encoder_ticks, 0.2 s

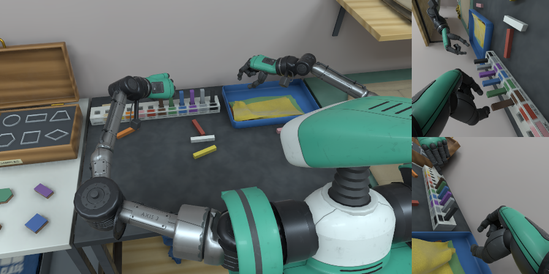R joints 103 29 -73 78 86 -37 -6, 724 29 904, 31 36 -88, 56 68 48, 17, tips 15 24 124, 15 69 126, 6 43 74, -10 40 66, -21 39 59. L joints 109 70 -78 86 122 -51 -102, 689 323 916, 76 -1 -65, 1 100 0, 15, tips 15 -26 124, 15 -68 126, 6 -44 74, -10 -40 66, -22 -39 60. Torso joints 95. Base. Camera -183 343 1593, 69 -13 -72, -18 -98 1
3219,2376,1219,2930,3025,1632,1980,17,15,24,124,15,69,126,6,43,74,-10,40,66,-21,39,59,3291,2846,1158,3022,3441,1467,886,15,15,-26,124,15,-68,126,6,-44,74,-10,-40,66,-22,-39,60,95,0,0,2048

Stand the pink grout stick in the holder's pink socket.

3224,2377,1220,2934,3023,1629,1984,17,15,25,124,15,69,126,6,43,75,-9,40,66,-21,39,59,3331,2854,1122,3052,3437,1477,980,34,15,-11,124,15,-82,126,6,-44,74,-10,-40,66,-21,-39,60,92,0,0,2048
